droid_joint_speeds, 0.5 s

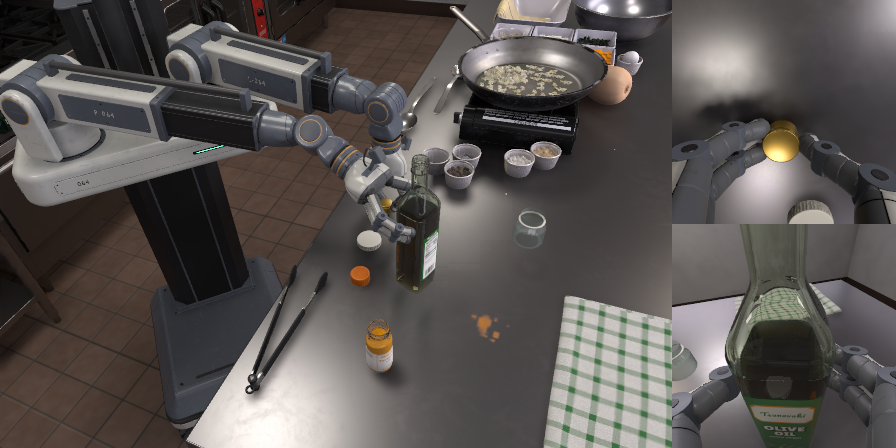R joints -52 86 171 -48 -29 143, 611 406 1056, 81 45 -38, 49 -87 0, 55, tips 0 -36 145, 12 37 146, -12 36 146. L joints 38 87 25 0 -86 168, 402 447 921, 1 0 -100, 90 44 1, 23, tips 0 20 144, 12 -20 145, -12 -21 146. Torso joints 682. Camera 1187 80 1664, -70 22 -68, 36 93 -7

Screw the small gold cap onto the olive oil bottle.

[0.00, 0.00, 0.000, 0.00, 0.00, 0.00, 0.67, 0.000, 0.000, 0.000, 0.000, 0.000, 0.000, 0.000, 0.000, 0.000, -0.05, 0.24, 0.019, 0.00, -0.24, 0.01, 0.93, 0.000, 0.000, 0.000, 0.000, 0.000, 0.000, 0.000, 0.000, 0.000, 0.000]
